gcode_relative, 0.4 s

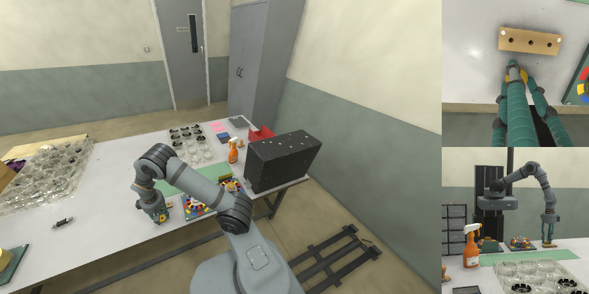R 479 299 14, 0 -1 -100, 76 -64 0, 41. Base. Camera 19 137 821, 71 -28 -64, -37 -93 0

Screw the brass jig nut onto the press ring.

G91 G1 X0.0 Y0.1 Z2.0 A0.0 B0.0 C0.0 S0.9
